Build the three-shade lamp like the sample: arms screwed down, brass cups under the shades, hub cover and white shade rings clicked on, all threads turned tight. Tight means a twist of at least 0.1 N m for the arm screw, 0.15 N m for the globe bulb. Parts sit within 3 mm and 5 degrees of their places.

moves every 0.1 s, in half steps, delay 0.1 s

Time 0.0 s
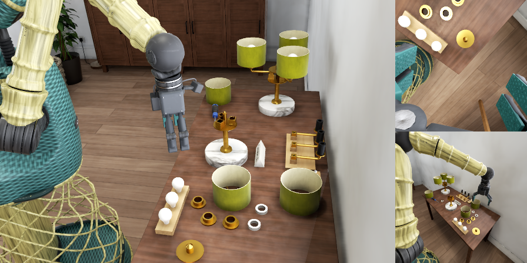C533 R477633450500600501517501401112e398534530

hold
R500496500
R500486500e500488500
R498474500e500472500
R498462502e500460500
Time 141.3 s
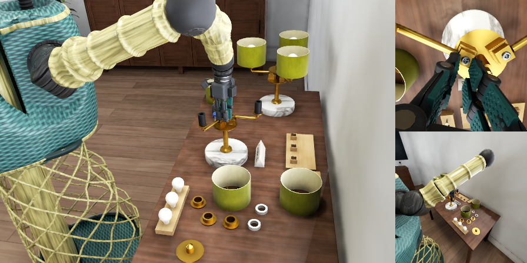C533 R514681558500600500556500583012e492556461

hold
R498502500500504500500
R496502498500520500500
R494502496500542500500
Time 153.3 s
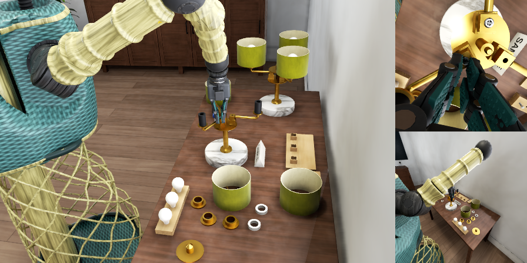C533 R510681556501600500600499491009e489545468

R484502508498602502500e496470542
R486502510498602502500
R488502514500604502500
R490502516500606502500e492462558
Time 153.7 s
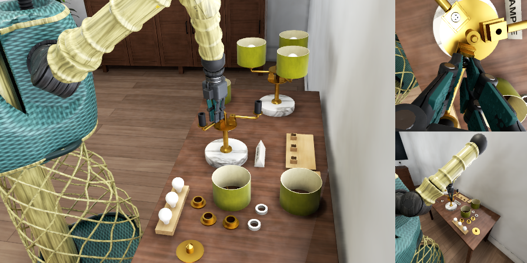C533 R507682558501600500566499425009e488537477

R494502518500608502500e492464562
R498502518500610500500e488462570
R500502518500612500500e484460578
R504502518500612500500e482462584
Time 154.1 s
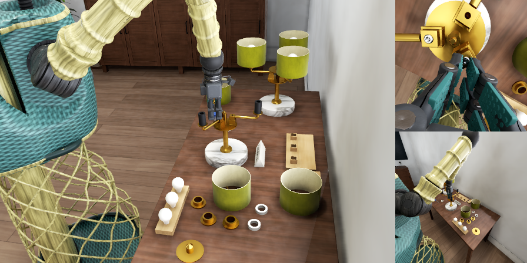C533 R505682561500600500492500400009e485529491

R508502516498610500500e480464588
R510502514498604500500e480468584
R508502510500582498500e482476568
R506502506500556498500e488484546
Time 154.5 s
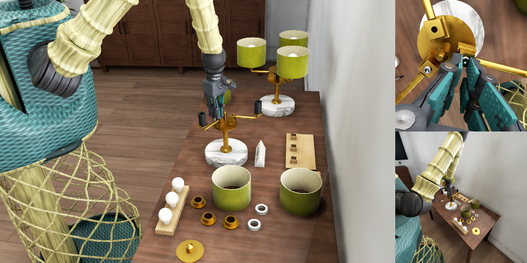C533 R507682565499600500424499435009e481521508

R504502502500528498500
hold
hold
R500500500500500500510
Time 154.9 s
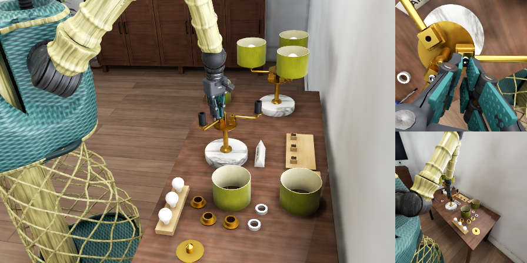C533 R508682565501600500414500450009e479519514

R500502500500500500506
hold
R500502500
R500502500500494502500
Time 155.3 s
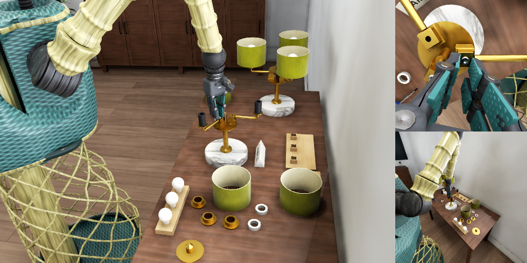C533 R508682565501600500413500450015e479519514

R496502498500478502500
R494502494500454500500
R490502492500424500500e518522440
R488502488500400502500e526536414
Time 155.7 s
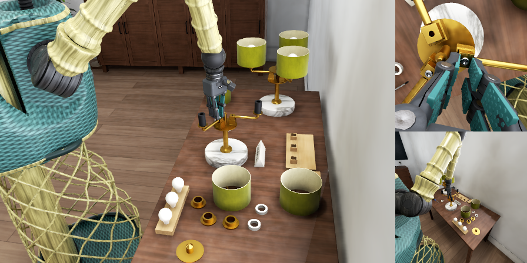C533 R507682564501600499428500431015e480520511

R492502484500390502500e526542406
R496502482502390502500e522544410
R498502484500390502500e520548414
R500502484500390502500e518548420
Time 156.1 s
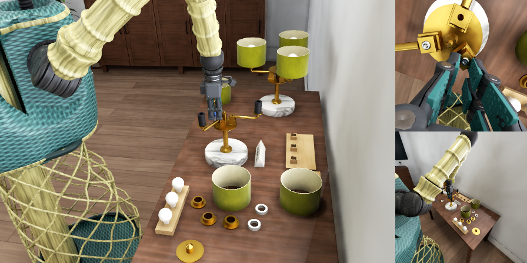C533 R506681561501600500499500400015e485527493

R504502484500390502500e516546428
R506502486500394502500e514544438
R508502488500398500500e510542446
R512502490500398500500e508540454
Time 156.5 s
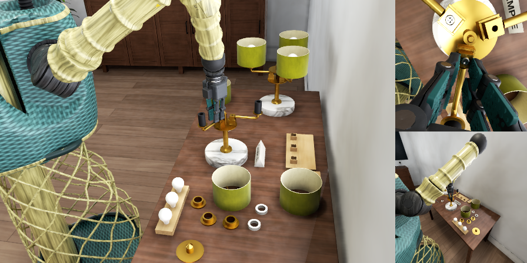C533 R507681558500600500571500430016e488537477

R512502494498398500500e510538462
R514502498498400500500e510536470
R516504502500400502500e510534474
R516502504500400502500e508532478
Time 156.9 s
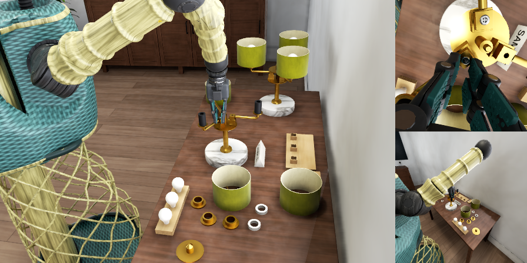C533 R510681556501600500600499497016e489545468

R514502506500398500500e510530484
R512504508500396500500e510528488
R510504510500406500500e510524492
R506504508500428500500e508518496
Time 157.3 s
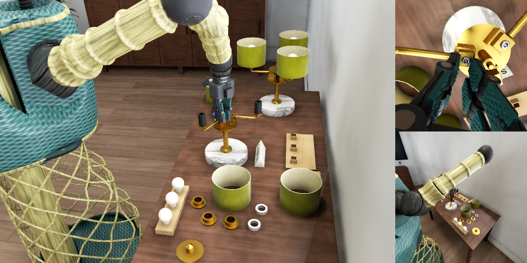C533 R513681557500600500575500566015e491551464

R504502506500452500484e506510500
R500502504500476500500
hold
hold
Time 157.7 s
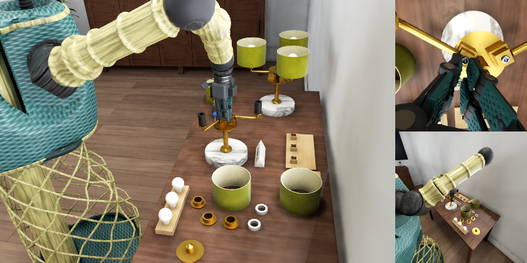C533 R514681558500600500552500586009e492554463

R496502498498508500500
R494502496498526500500
R492502494500550500500e496490502
R488502492500578500500e494486506
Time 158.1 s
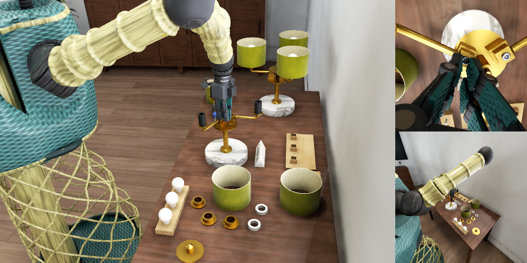C533 R514681558500600500562500578009e492553464

R484502492498596500500e492478512
R482502494498602500500e492474518
R482502498498604502500e494470522
R482502500500602502500e494468528
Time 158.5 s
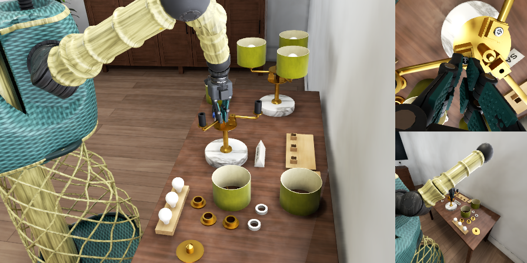C533 R511681556501600500598499520009e490549465

R482502504500602502500e494468532
R484502506498602502500e496470536
R486502510498602502500e496468542
R486502512500604502500e494466548
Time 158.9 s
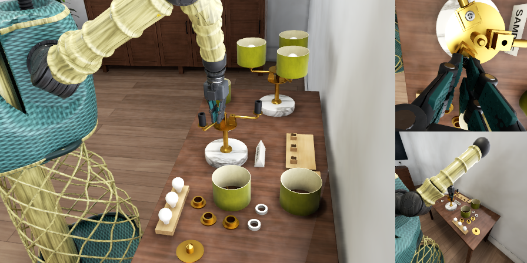C533 R508682557501600500586499449009e489542471

R490502514500606502500e494464554
R492502516500606500500e492462560
R494502518500606500500e490462566
R498502518500608500500e488460572
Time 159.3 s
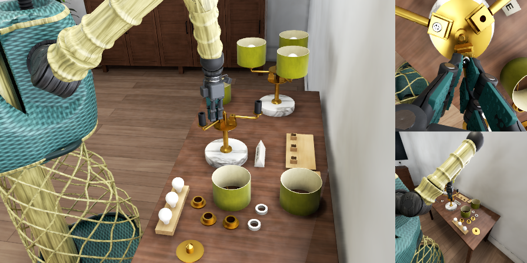C533 R506682560501600500526500403009e487534483

R502502518500610500500e486460578
R506502518500612500500e484462582
R508502516500612500500e480464586
R510502512500600500500e480468580
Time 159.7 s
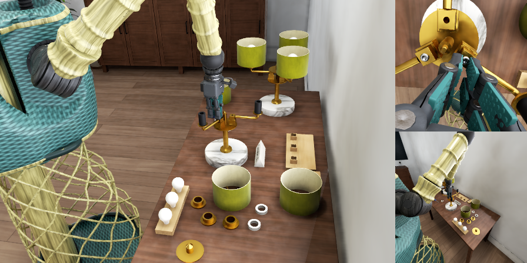C533 R506682564500600500448500415009e484525498

R508502508498576498500e484478562
R506502504498548498500e490488540
R502502500500522500500
hold
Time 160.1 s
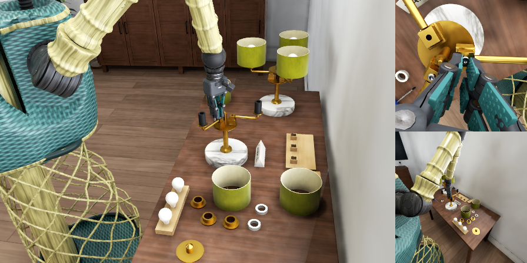C533 R508682565500600499414500449009e481520511

hold
R500502500500500500510
R500502500500500500506
R500502500
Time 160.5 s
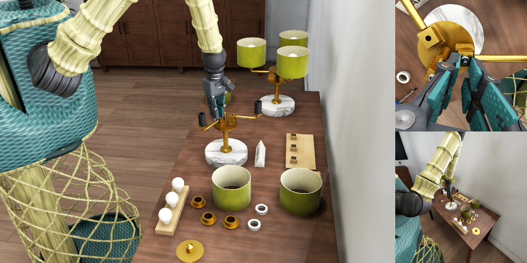C533 R507682565500600499414500449019e480520511

hold
R498502498500492500500
R496502496500474500500
R492502494500446502500
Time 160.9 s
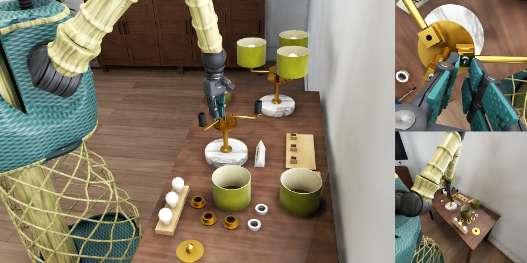C533 R507682565501600499416500445015e480520511

R490502490500416502500e522530432
R490502486500398502500e524538414
R492502482500392502500e522542410
R494502484500390502500e522546416
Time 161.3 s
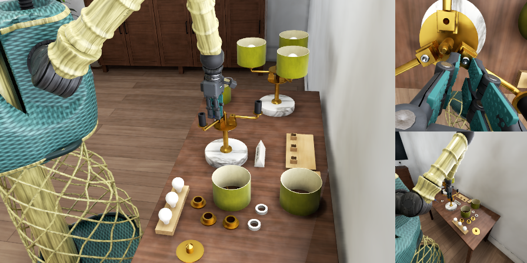C533 R506681563501600499465500406015e484525499

R498502484500392502500e518546422
R502502484500394502500e514544428
R504502484500396502500e512544434
R506502486500396502500e512544442
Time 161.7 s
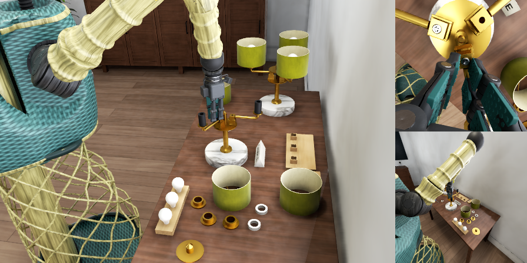C533 R506681559501600500543500410015e487534482

R510502488500396502500e510540450
R512502490500398500500e508538458
R514502496500400500500e508536464
R514502500500400500500e508532472
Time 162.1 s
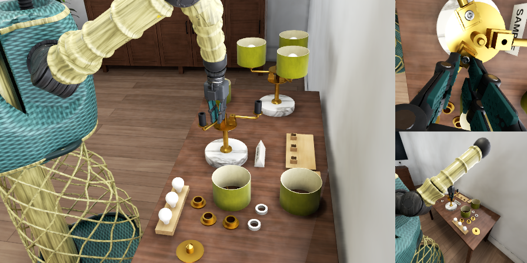C533 R509681556500600500593500464015e489542471

R516502502500400500500e508530476
R514502504500400500500e510532480
R514502506500400500500e510530486
R512502508500400500500e510526490
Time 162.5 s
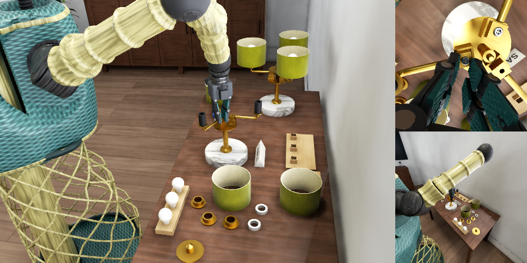C533 R512681556500600500593500537015e490549465

R510504510500410500500e510524494
R506504510500430500500e508518500
R502502506500454500485e504508502
hold
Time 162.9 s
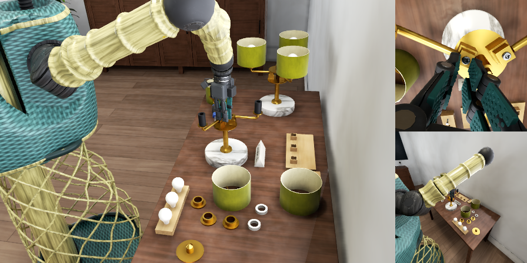C533 R514681558500600500556500583015e492554463

hold
R496502500500500500500
R496502498500508500500
R494502496498528500500e500498502
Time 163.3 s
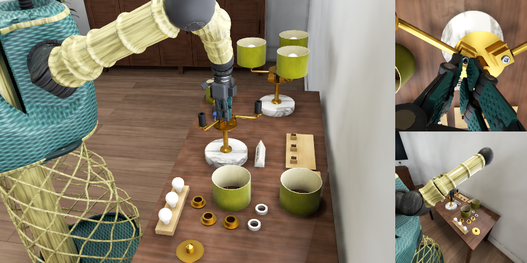C533 R514681558500600500552500585009e492554463

R492502494498552500500
R488502492500578500500
R484502492500594500500e492478510
R484502494498600502500e494478514
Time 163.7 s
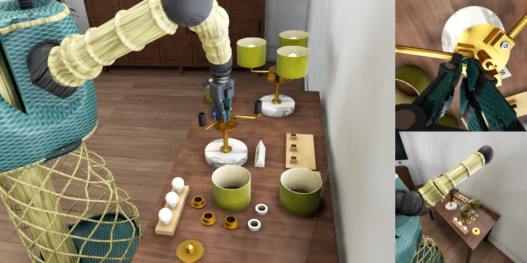C533 R513681557501600500584499554009e491551464

R482502496498602502500e494474520
R482502500498602502500e494470526
R482502504498602502500e496470532
R484502506500602502500e496468536
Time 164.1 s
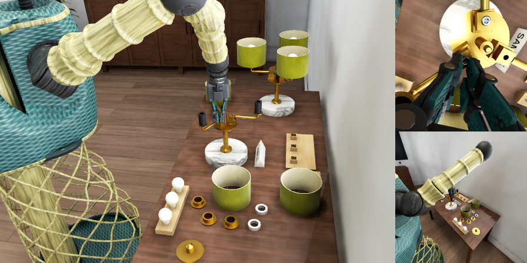C533 R509682556501600500599499483009e489546467

R484502510500602502500e496466540
R486500512498602502500e494466546
R490500514500604502500e492464550
R492502516500606500500e492464556
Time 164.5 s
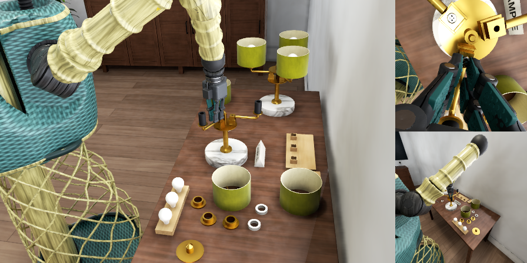C533 R506682558500600500560500420009e488538476

R494502518500606500500e492464562
R498502518500606500500e490462568
R502502518498608500500e488460576
R504502516498608500500e484462580
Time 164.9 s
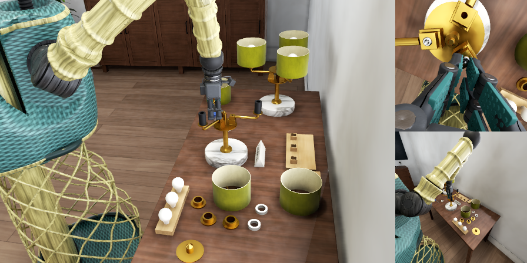C533 R505682562500600500485500401009e486530489

R508502516500610500500e480462582
R510502512500600500500e482468574
R510502506500576498500e486478556
R506502502500546498500e490486536
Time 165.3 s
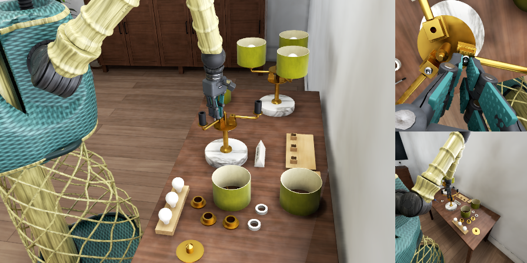C533 R507682565500600500422499438009e482523505

R504502500500520500500
hold
R500502498
hold
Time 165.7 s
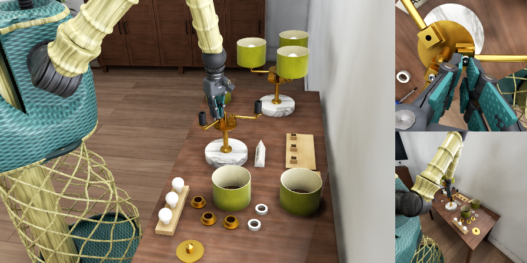C533 R507682565500600500414500449009e481521509

R500502498500500500510
R500502498500500500506
hold
hold
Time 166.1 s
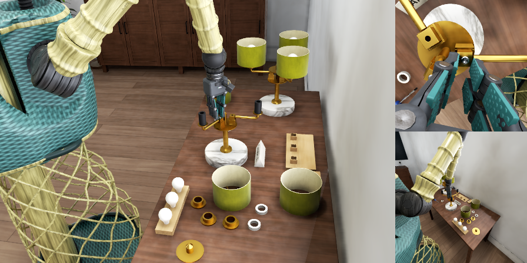C533 R508682565500600500413500450015e481521509

hold
hold
R496502498500478500500
R494502496500454500500
R490502492500424502500e518526442
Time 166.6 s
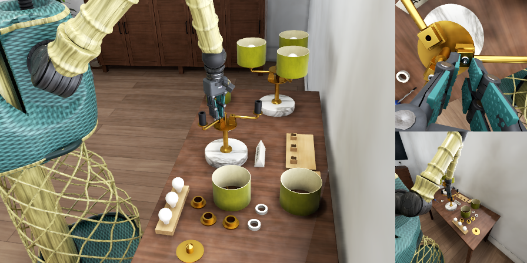C533 R507682565500600500416500445015e481521509

R490502488500404502500e522536420
R492502486500414500500e518534430
R494502490500440500485
R496502498500470502500
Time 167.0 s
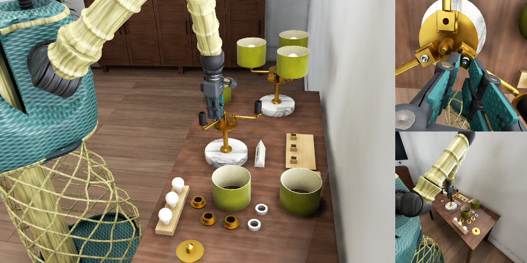C533 R506682563501600500462500408015e484527496

R498502502500490502500
hold
R498502502500502500500
R498502504500520500500
